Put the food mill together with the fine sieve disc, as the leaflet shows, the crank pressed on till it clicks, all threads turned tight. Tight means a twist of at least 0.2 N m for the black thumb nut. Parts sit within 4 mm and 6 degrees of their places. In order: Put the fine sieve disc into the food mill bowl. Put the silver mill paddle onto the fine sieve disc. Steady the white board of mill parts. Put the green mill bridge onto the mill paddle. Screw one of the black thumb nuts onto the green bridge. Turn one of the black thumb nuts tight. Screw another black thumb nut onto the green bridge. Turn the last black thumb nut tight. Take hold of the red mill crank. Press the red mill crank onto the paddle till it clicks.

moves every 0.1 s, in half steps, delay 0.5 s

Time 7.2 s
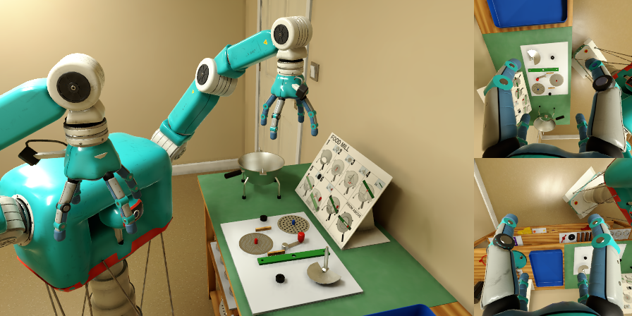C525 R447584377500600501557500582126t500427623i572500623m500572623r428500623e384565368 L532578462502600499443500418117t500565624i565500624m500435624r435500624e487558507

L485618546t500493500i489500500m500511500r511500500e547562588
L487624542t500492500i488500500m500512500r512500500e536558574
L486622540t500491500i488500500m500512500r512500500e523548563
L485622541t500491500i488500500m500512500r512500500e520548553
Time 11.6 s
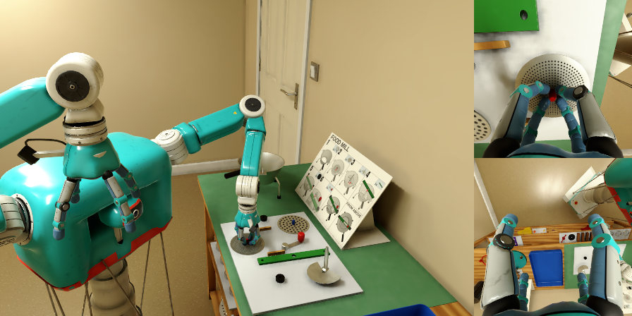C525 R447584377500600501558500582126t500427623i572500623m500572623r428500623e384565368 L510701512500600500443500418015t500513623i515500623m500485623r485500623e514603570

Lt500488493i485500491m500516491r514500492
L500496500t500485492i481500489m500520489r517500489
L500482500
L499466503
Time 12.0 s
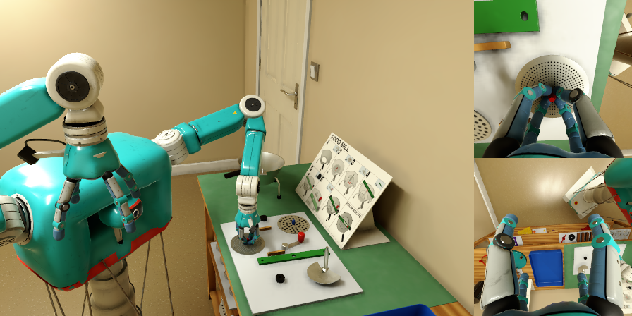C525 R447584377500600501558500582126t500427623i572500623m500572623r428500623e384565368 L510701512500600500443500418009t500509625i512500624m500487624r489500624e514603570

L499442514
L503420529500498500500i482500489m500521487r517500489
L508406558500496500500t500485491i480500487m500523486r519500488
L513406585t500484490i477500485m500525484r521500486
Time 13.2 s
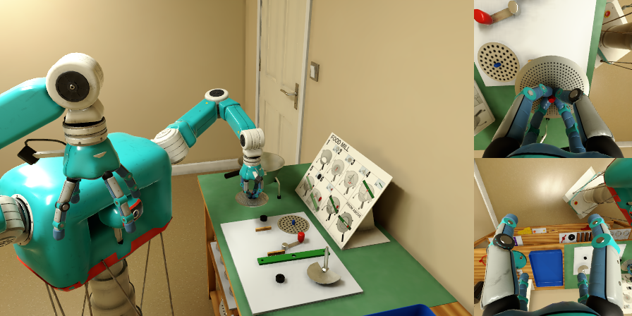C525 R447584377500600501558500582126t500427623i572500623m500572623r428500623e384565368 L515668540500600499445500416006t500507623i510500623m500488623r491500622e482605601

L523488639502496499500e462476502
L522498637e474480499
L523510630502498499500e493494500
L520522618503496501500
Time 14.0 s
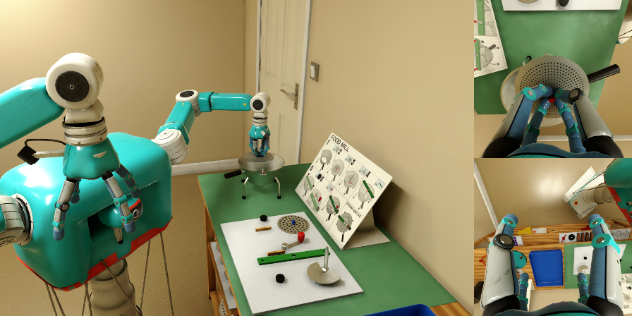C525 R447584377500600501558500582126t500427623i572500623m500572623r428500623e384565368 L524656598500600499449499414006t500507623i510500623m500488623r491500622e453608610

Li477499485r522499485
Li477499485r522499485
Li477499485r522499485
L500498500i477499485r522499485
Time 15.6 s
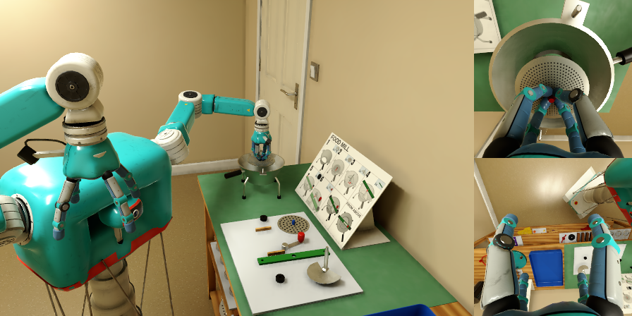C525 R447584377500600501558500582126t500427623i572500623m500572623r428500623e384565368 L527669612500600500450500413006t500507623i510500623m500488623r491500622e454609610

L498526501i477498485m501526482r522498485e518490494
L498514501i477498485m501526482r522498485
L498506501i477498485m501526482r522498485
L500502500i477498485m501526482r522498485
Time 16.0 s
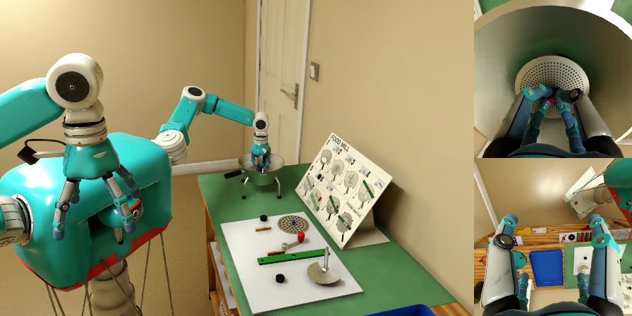C525 R447584377500600501558500582126t500427623i572500623m500572623r428500623e384565368 L527682611502600502450502413006t500507623i510500623m500488623r491500622e457604609

Li477497485m501526482r522497485
Li477497485m501526482r522497485
Li477497485m501526482r522497485
Lt500488493i482498489m501521487r517498489
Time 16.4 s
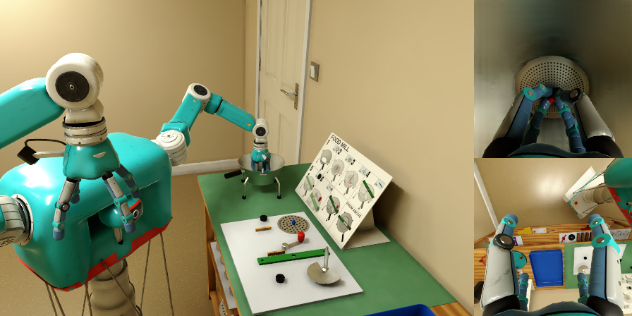C525 R447584377500600501558500582126t500427623i572500623m500572623r428500623e384565368 L527688611502600501450502413006t500507623i510500623m500488623r491500622e461602608

Lt500496498i494499497m500508497r506499497
Lt500501500i501500500m500499500r499500500
L498496501500498500500t500502500i502500500m500498500r498500500
L498492501t500503500i503500500m500497500r497500500
L498484501500500500500t500504499i503500499m500496499r496500499
L500472500500502500500t500513500i511500500m500489499r488500500
L500454500t500518500i516500500m500484499r483500500
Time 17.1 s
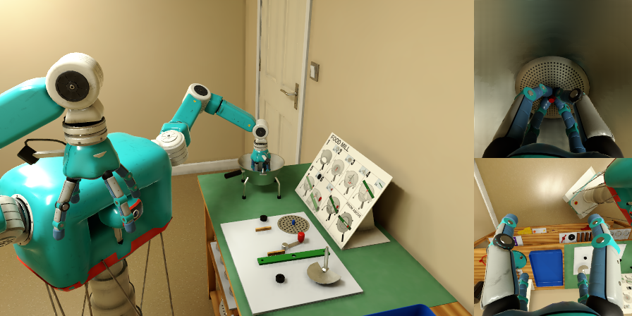C525 R447584377500600501558500582126t500427623i572500623m500572623r428500623e384565368 L527688611502600501450502413007t500508623i510500623m500488623r491500623e461602608

L500434500m500488500r486500501
L501408497e475492501
L504392486500498500500e481490499
L513404451500484500500e498486497
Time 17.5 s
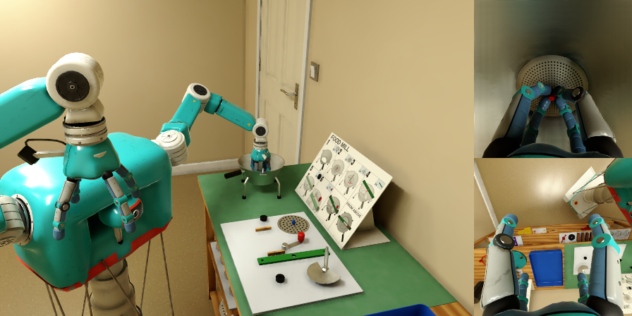C525 R447584377500600501558500582126t500427623i572500623m500572623r428500623e384565368 L527687612502600502451502413013t500511623i514500623m500485624r487500623e460602608

L524430414500470500500e521486492
L532462389500468500500e541490490
L537484377500472500500e557496487
L538494374499472498500
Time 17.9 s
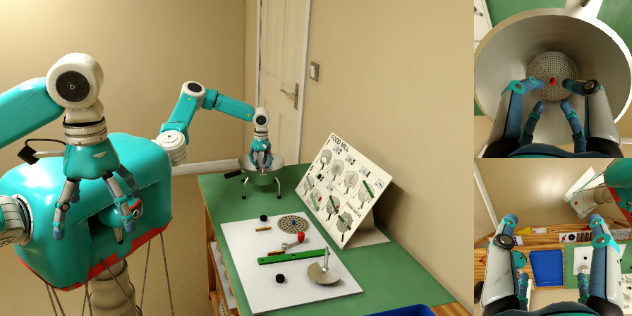C525 R447584377500600501558500582126t500427623i572500623m500572623r428500623e384565368 L527673611502600501450502413044t500528623i528500623m500471623r473500623e456600608

L536498375499470498500
L538500374499468498500
L538500374499468498500
L538500374499470498500
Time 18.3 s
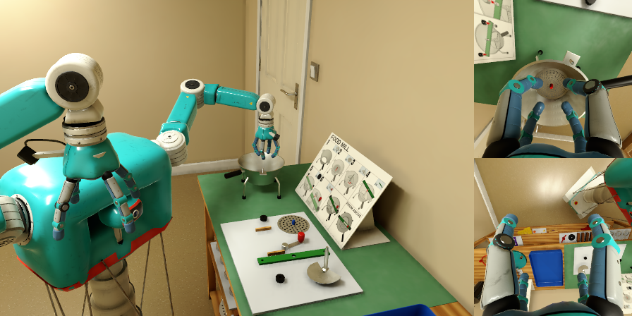C525 R447584377500600501558500582126t500427623i572500623m500572623r428500623e384565368 L532657594502600502466503406045t500529623i529500623m500471623r471500623e459597606

L536498375498472497500
L536498375498470497500
L536500375499470498500e588512425
L538500374499472498500e584512414
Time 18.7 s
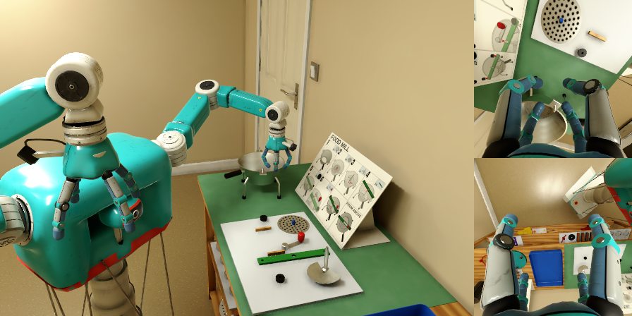C525 R447584377500600501558500582126t500427623i572500623m500572623r428500623e384565368 L540657566503600502487503401045t500529623i529500623m500471623r471500623e476597601

L538500374498472497500
L534504376498470497500
L536504375498468497500
L536506375499470498500
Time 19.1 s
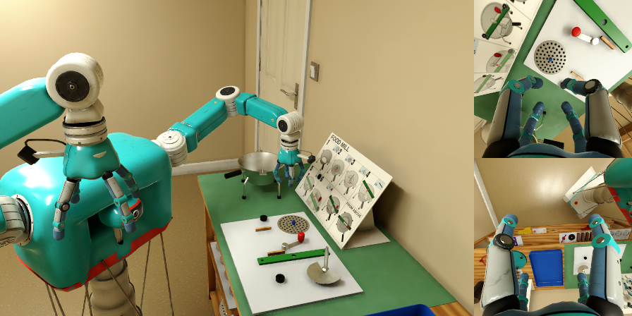C525 R447584377500600501558500582126t500427623i572500623m500572623r428500623e384565368 L549657538504600503510502401045t500529623i529500623m500471623r471500623e497601590

L536510375499472498500
L534518383498472497500
L528526398498472497500
L518534432498480497500
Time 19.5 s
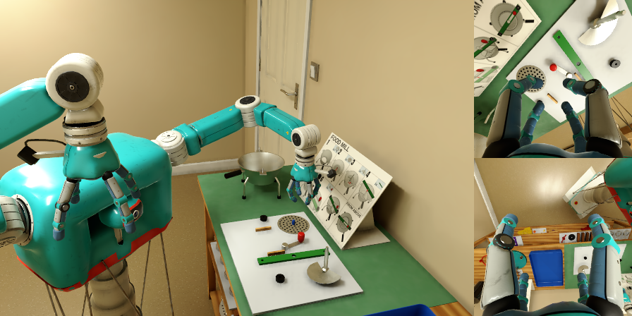C525 R447584377500600501558500582126t500427623i572500623m500572623r428500623e384565368 L557658510504600503532501405045t500529623i529500623m500471623r471500623e514604569

L508540470499490498500
L502530492
L500514500499500498500
L498504501
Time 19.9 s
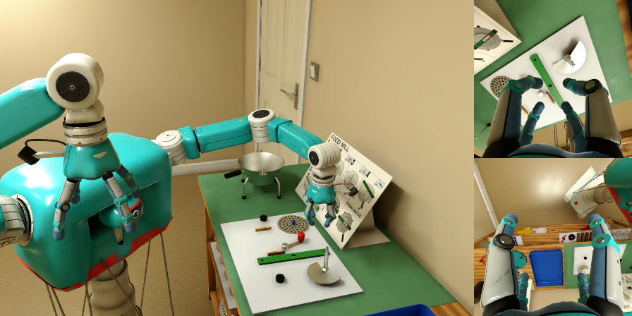C525 R447584377500600501558500582126t500427623i572500623m500572623r428500623e384565368 L565662482504600503553500415045t500529623i529500623m500471623r471500623e524608542

hold
hold
hold
hold
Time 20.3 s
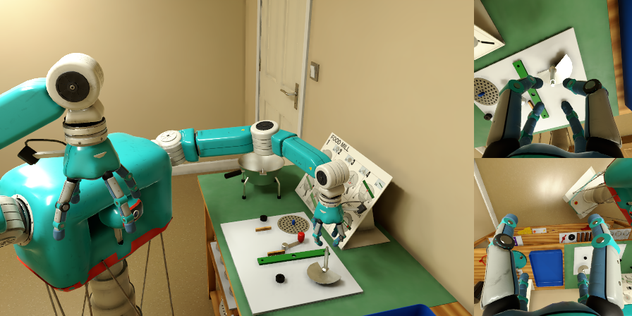C525 R447584377500600501558500582126t500427623i572500623m500572623r428500623e384565368 L568670473504600503561500421045t500529623i529500623m500471623r471500623e525613531

L501510502500494500500t500494500i495500500m500505500r505500500
L502526503500490500500
L502536503t500494500i495500500m500505500r505500500
L502538503500498500500t500494500i495500500m500505500r505500500
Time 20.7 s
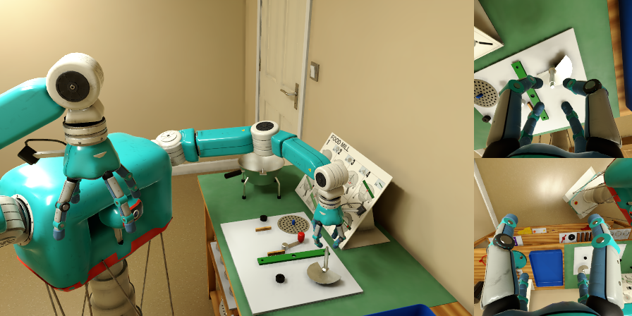C525 R447584377500600501558500582126t500427623i572500623m500572623r428500623e384565368 L568671473505600503561499421045t500529623i529500623m500471623r471500623e525613532

L501536502t500495500i495500500m500505500r505500500
L501536502t500494500i495500500m500505500r505500500
L501526502t500494500i495500500m500505500r506500500
L499516503t500494500i495500500m500505500r506500500
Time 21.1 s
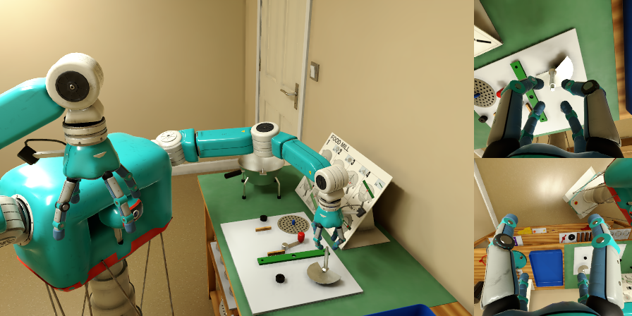C525 R447584377500600501558500582126t500427623i572500623m500572623r428500623e384565368 L568674473505600503564499423038t500525623i527500623m500473623r474500623e525615532

L498504501t500494500i495500500m500505500r506500500
Lt500494500i495500500m500505500r506500500
Lt500494500i495500500m500505500r506500500
Lt500494500i495500500m500505500r506500500
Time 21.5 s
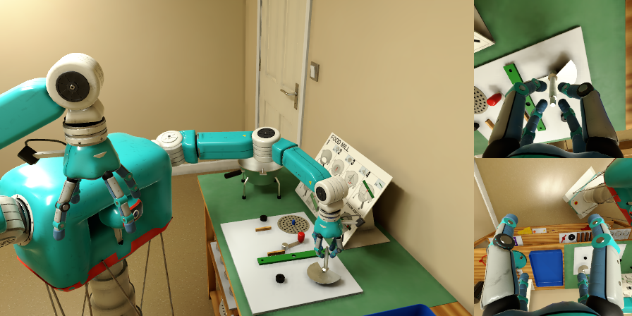C525 R447584377500600501558500582126t500427623i572500623m500572623r428500623e384565368 L569683473505600503565499424026t500519623i521500623m500479623r480500623e525619531

Li494500500m500506500r506500500
Lt500500499i494500500m500501499r507500499
Lt500496498i498500499m500504498r504500498
Lt500488493i486500491m500516491r515500490
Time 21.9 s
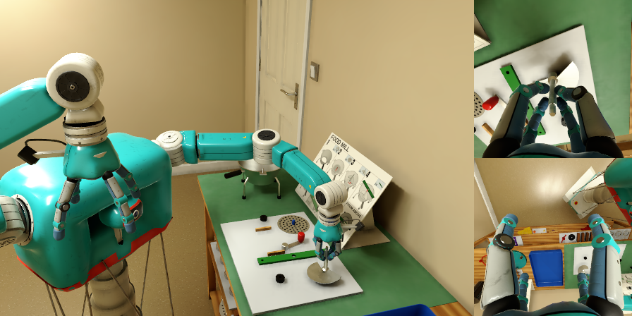C525 R447584377500600501558500582126t500427623i572500623m500572623r428500623e384565368 L569685473505600503564499424014t500511624i516500623m500484623r486500624e526620531

L498496501t500480488i476500482m500527483r526500481
L498484501t500476483i470500475m500533475r531500474
L498468501t500478484i471500477
L498450501r530500476
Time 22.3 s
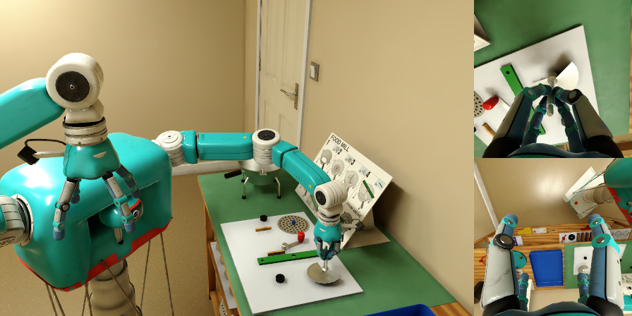C525 R447584377500600501558500582126t500427623i572500623m500572623r428500623e384565368 L569685473505600503564499424009t500508625i512500624m500486625r490500625e526620531

Re499500498 L497438506500494500500e497464506
L492422526500474500500
L484412551497452499500
L474418578495438499500
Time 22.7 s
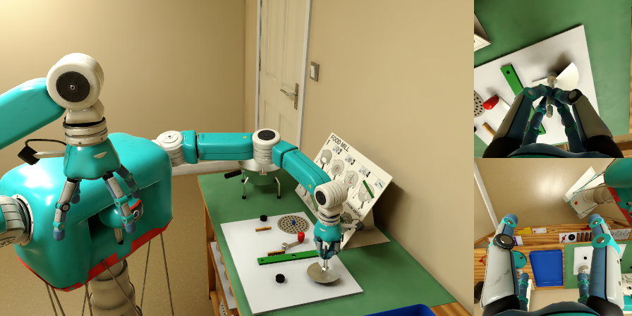C525 R447584377500600501558500582126t500427623i572500623m500572623r428500623e384565368 L569684473505600503564499424005t500506623i510500623m500487624r492500623e526620531

L470428599497430499500
L465442611498430501500
L465454618496430500500
L462460622496430500500
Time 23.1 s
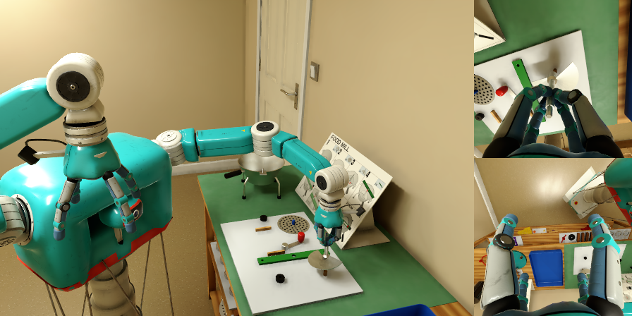C525 R447584377500600501558500582126t500427623i572500623m500572623r428500623e384565368 L568671476505600504571499429005t500506623i510500622m500487624r492500623e525612534

L461462624497428502500
L460464625498430501500
L461466627498432501500
L462468626498432501500
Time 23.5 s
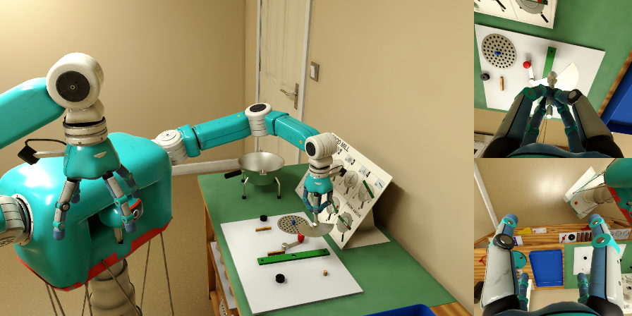C525 R447584377500600501558500582126t500427623i572500623m500572623r428500623e384565368 L562656496504600503596497473005t500506623i510500622m500487623r492500623e520604555

L462468626498430501500
L460470625498430501500
L461472627498430501500
L461478627498430501500t500479485i471499478m500533475r529499477e417506548
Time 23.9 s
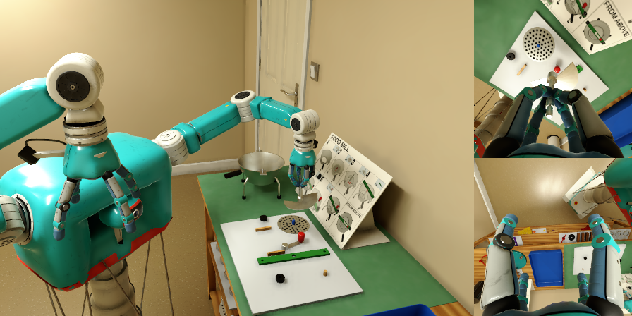C525 R447584377500600501558500582126t500427623i572500623m500572623r428500623e384565368 L554648523503600502596496526005t500506623i510500622m500487623r492500623e507600579

L461482627498428501500e418510541
L461488627498430501500e421506532
L460492630498432501500e426504524
L462498629498438501500i471499477r529499477e437504518
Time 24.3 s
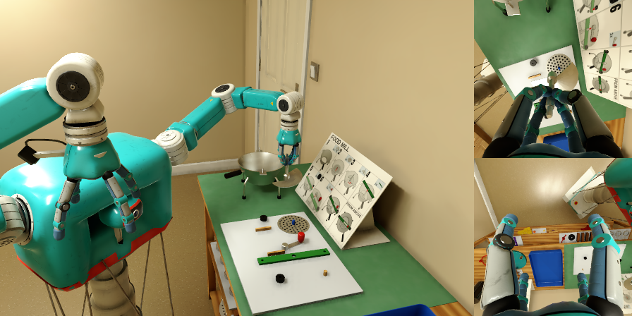C525 R447584377500600501558500582126t500427623i572500623m500572623r428500623e384565368 L546642551502600502569497572005t500506623i510500622m500487623r492500623e488598596

L463506623500442500500i471499477r529499477e445502513
L470518603501436502500i471499477r529499477e458500508
L475532577501434502500i471499477r529499477e473502504
L485556546500458500500i471499478r529499477
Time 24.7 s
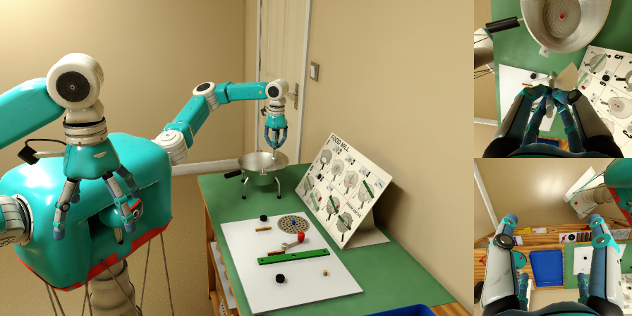C525 R447584377500600501558500582126t500427623i572500623m500572623r428500623e384565368 L537638580501600501522499598005t500506623i510500623m500487623r492500623e470599605

L493574520500484500500i471498478r529498477
L497570506i471498478r529498477
L498558501i471498478r529498477
L500536500i471498478r529498477e499510503
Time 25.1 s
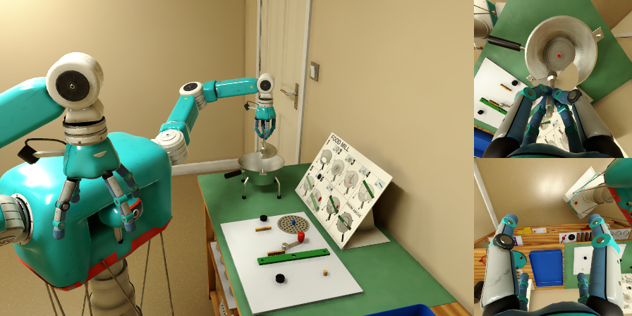C525 R447584378500600501558500582126t500427623i572500623m500572623r428500623e384565368 L529640606500600500473500596005t500506623i510500622m500487623r492500623e458600608

L500516500i471498477r529498477
L500504500i471498477r529498477
Li471498477r529498477
Li471498477m501533474r529498477
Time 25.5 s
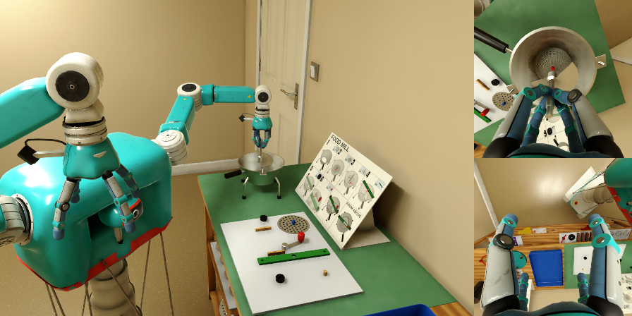C525 R447584377500600501558500582126t500427623i572500623m500572623r428500623e384565368 L527655612500600500454500589005t500506623i510500623m500487623r492500623e455601609

Li471498477m501533474r529498477
Li471498477r529498477
Li471498477m501533475r529498477
Li471498477m501533475r529498477
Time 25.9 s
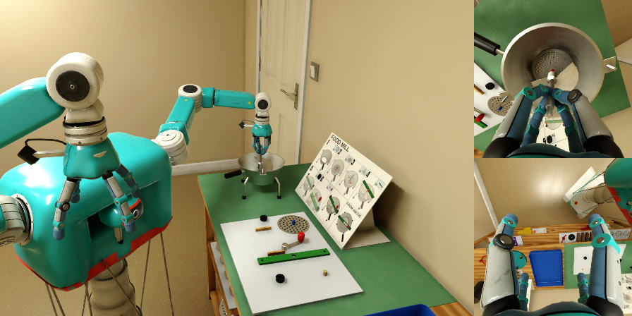C525 R447584377500600501558500582126t500427623i572500623m500572623r428500623e384565368 L527660612500600500455500589005t500506623i510500622m500487623r492500623e455602609

Li471498477r529498477
L498500501500498500500i471498477r529498477
L498508501499496498500i471498477m501533474r529498477
L499516503496494498500i471498477m501533474r529498477
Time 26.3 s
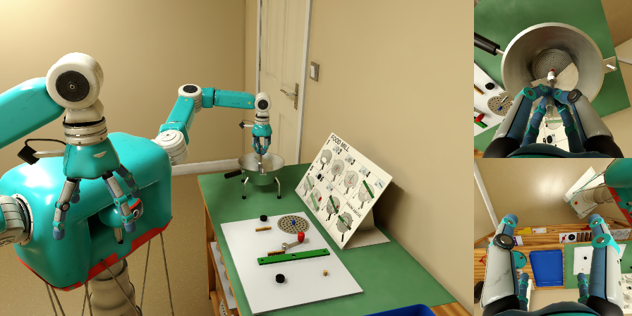C525 R447584377500600501558500582126t500427623i572500623m500572623r428500623e384565368 L527660612500600500455500589005t500506623i510500622m500487623r492500623e455602609

L499522503495492496500i471498477m501533474r529498477
L499524503497492495500i471498477m501533474r529498477
L498520501i471497477m501533474r529497477
L500516500i471497477m501533474r529497477
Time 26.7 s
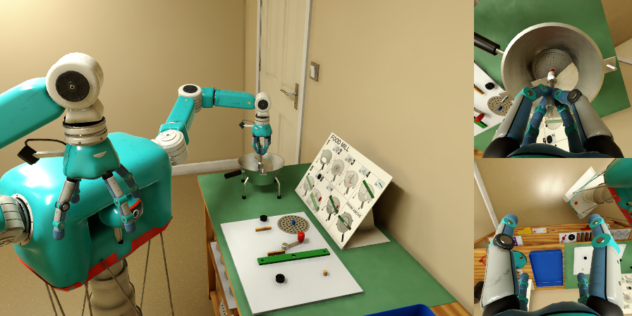C525 R447584377500600501558500582126t500427623i572500623m500572623r428500623e384565368 L527661612500600500454500589005t500506623i510500622m500487623r492500623e455602609

L500518500t500480486i471497477m501533474r529497477
L500518500i471497477m501533474r529497477
L499514498i471497477m501533474r529497477e501510502
L499508498i471497477m501533474r529497477
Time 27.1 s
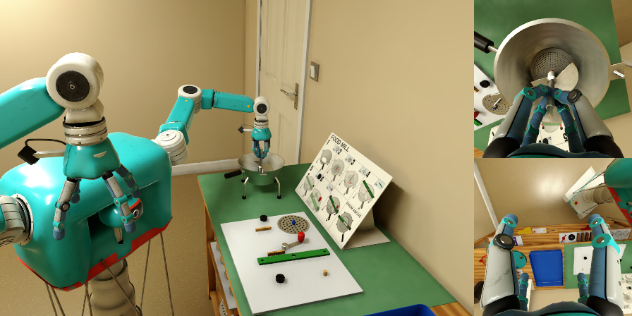C525 R447584377500600501558500582126t500427623i572500623m500572623r428500623e384565368 L527666613503600498450503586005t500506623i510500622m500487623r492500623e454603609

L498502501i471497477m501533474r529497477
Li471497477m501533474r529497477
Li471497477m501533474r529497477
Li471497477m501533474r529497477
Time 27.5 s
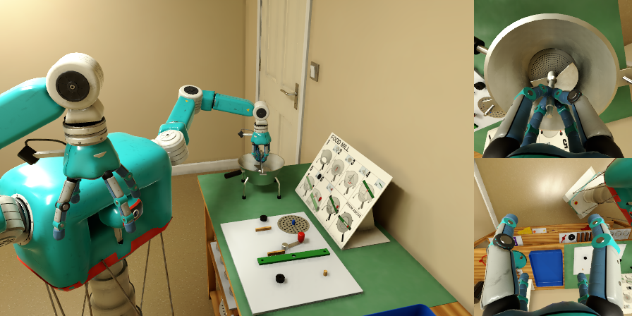C525 R447584377500600501558500582126t500427623i572500623m500572623r428500623e384565368 L527670613503600498449504586005t500506623i510500622m500487623r492500623e454604609

Lt500484490i477498484m501526482r523498484
Lt500494497i491499495m500510495r508499495
Lt500501500i501500500m500499500r499500500
L500498500t500502500i502500500m500498500r498500500
L500494500500498500500t500503500i503500500m500497500r497500500
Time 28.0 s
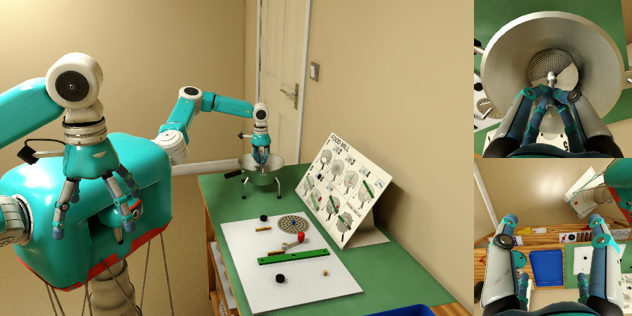C525 R447584377500600501558500582126t500427623i572500623m500572623r428500623e384565368 L527672613503600498450504586005t500506623i510500622m500487623r492500623e454605609

L500484500t500504499i503500499m500497499r497500499
L498472501500502500500t500514499i512500499m500489499r489500499
L498458501t500521500i519500500m500482500r481500500
L500448496t500522500i521500501m500481500r478500501
L506440471500510500500t500514500i513500501m500489500e502494499
L513442439500520500500r491500500e511496498
